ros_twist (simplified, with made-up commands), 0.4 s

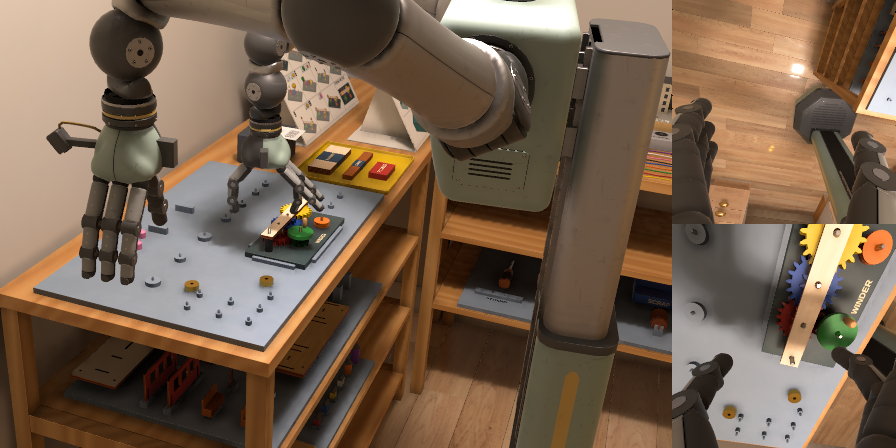R 456 -214 107, -3 0 -100, -97 -22 3, 95, tips 0 -60 145, 23 103 129, 0 53 146, -23 103 129. L 448 392 326, 0 0 -100, 0 -100 0, 126, tips 0 76 145, 23 -74 147, 0 -74 147, -23 -74 147. Base. Camera 48 1259 806, 16 -89 -43, -98 -21 6

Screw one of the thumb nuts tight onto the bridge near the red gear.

right_twist: {linear: {x: 0.073, y: 0.180, z: 0.001}, angular: {x: -0.01, y: 0.01, z: 0.93}}
right_gripper: {position: 0.068}
right_thumb: {thumb_x: 0.000, thumb_y: 0.024, thumb_z: -0.001}
right_index: {index_x: 0.000, index_y: 0.000, index_z: 0.000}
right_middle: {middle_x: 0.000, middle_y: -0.034, middle_z: 0.001}
right_ring: {ring_x: 0.000, ring_y: 0.000, ring_z: 0.000}
left_twist: {linear: {x: 0.000, y: 0.001, z: -0.001}, angular: {x: 0.00, y: 0.00, z: 0.00}}
left_gripper: {position: 0.126}
left_thumb: {thumb_x: 0.000, thumb_y: 0.000, thumb_z: 0.000}
left_index: {index_x: 0.000, index_y: 0.000, index_z: 0.000}
left_middle: {middle_x: 0.000, middle_y: 0.000, middle_z: 0.000}
left_ring: {ring_x: 0.000, ring_y: 0.000, ring_z: 0.000}
cmd_vel: {linear: {x: 0.000, y: 0.000}, angular: {z: 0.000}}
